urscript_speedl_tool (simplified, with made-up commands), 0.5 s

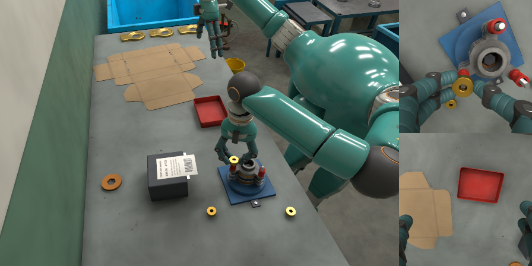R 22 444 888, 0 100 0, 39 0 -92, 126, tips 0 -75 146, 12 74 147, -12 74 147. L 91 593 506, 0 100 -1, 94 0 -33, 18, tips 0 17 145, 12 -17 146, -12 -19 146. Base. Camera 715, -1 70 72, 100 1 0

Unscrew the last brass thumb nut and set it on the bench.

right: speedl(in_tool([0.000, 0.000, 0.000, 0.00, 0.00, 0.00]), a=5)
right: rq_move(0)
right: set_thumb([0.000, 0.000, 0.000])
right: set_index([0.000, 0.000, 0.000])
right: set_middle([0.000, 0.000, 0.000])
left: speedl(in_tool([0.003, -0.002, -0.002, 0.01, -0.01, -1.95]), a=5)
left: rq_move(250)
left: set_thumb([0.000, -0.009, -0.003])
left: set_index([0.000, 0.006, -0.002])
left: set_middle([0.000, 0.008, -0.002])
set_base([0.000, 0.000, 0.000])
